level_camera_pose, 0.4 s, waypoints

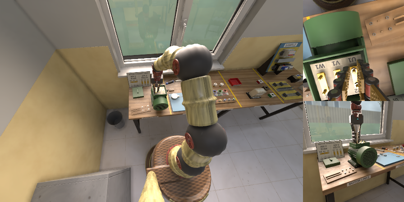R 46 747 563, 0 100 0, -100 0 6, 14. Camera 950, 0 86 52, 100 0 0
R511687391500600500400500506014

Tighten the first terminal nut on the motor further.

R512687391500600500400500506000
